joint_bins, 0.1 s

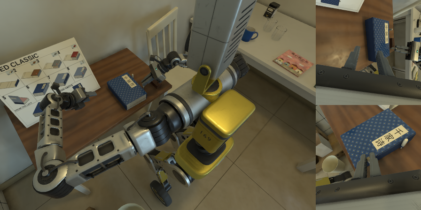R joints 32 39 -48 126 -125 61 -3, 388 -11 96, 30 70 -64, 92 -40 0, 8. L joints 59 80 -66 103 -54 55 -7, 441 274 146, 26 -71 -65, -34 -70 63, 40. Torso joints 344. Base. Camera -126 401 821, 40 -42 -82, -66 -75 6

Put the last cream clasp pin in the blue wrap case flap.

127 128 128 128 127 127 127 1 128 128 128 128 128 128 128 93 128 128 128 128
